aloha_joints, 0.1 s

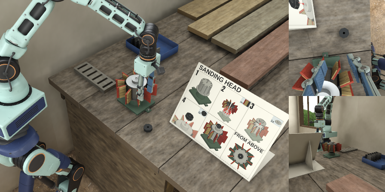R joints 37 36 -26 91 18 58 29, 341 -432 167, 0 2 -100, -99 12 0, 53. Torso joints 364. Base. Camera -578 -928 1105, 65 35 -68, 50 -87 3
[0.640, 0.636, -0.446, 1.580, 0.319, 1.017, 0.505, 0.38, 0.364, 0.000, 0.000, 0.000]

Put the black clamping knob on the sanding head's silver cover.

[0.788, 0.675, -0.335, 1.576, 0.269, 0.951, 0.046, 0.38, 0.364, 0.000, 0.000, 0.000]
